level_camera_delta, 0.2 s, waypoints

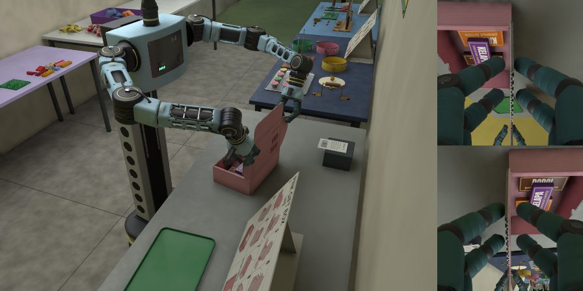R 74 713 961, 25 88 40, -83 -1 56, 9, tips 19 -12 131, 19 14 131, -19 14 131, -19 -14 131. L 249 714 1221, -28 88 -38, 83 2 -56, 7, tips 19 11 132, 19 -12 131, -19 -14 131, -19 14 131. Base. Camera 919, -2 57 82, 100 3 0

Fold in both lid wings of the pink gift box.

R504512504499500500491t500506500i500495500m500495500r500505500 L497512493500500500493t500494500i500506500m500505500r500495500
